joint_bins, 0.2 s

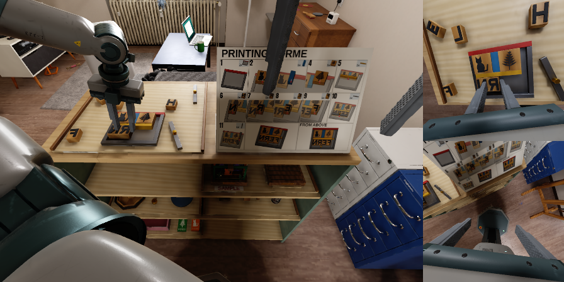R joints 127 11 -75 106 -49 98 -77, 359 43 333, 0 0 -100, 0 -100 0, 128. L joints 3 117 -18 130 -81 73 -113, 342 537 47, -10 16 -98, 54 -82 -19, 37. Torso joints 626. Base. Camera 120 47 471, 56 38 -73, 56 -83 0

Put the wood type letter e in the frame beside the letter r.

128 128 128 128 128 128 128 255 133 132 129 124 137 132 122 74 128 128 128 128
